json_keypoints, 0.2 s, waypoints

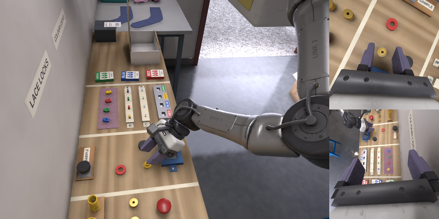R 567 -34 408, -6 82 -57, 100 9 1, 94. L 419 361 61, 67 20 -71, 29 -96 0, 40. Camera 478 745 638, -16 -69 -70, -98 17 6
{"right": {"points": [574.9, -131.9, 476.5, 510.5, -38.5, 407.4, 624.1, -28.6, 409.0]}, "left": {"points": [337.9, 337.0, 146.9, 427.1, 332.0, 61.4, 410.0, 389.4, 61.2]}}

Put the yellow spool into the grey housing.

{"right": {"points": [574.8, -131.8, 476.4, 510.5, -38.4, 407.3, 624.0, -28.5, 408.9]}, "left": {"points": [338.1, 336.6, 147.8, 426.6, 332.0, 61.6, 409.3, 389.4, 61.6]}}
